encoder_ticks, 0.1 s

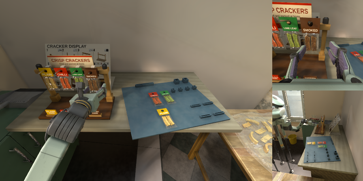R joints -75 55 61 145 135 67 -33, 717 -3 178, 93 -33 -18, -33 -94 3, 71. Torso joints 606. Base. Head -20 36. Camera 238 -30 491, 76 -28 -59, -34 -94 0
1197,2672,2739,3702,3585,2807,1678,71,606,0,0,2048,1820,2458

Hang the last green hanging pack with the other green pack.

1275,2782,2680,3684,3501,2935,1578,71,606,0,0,2048,1819,2458
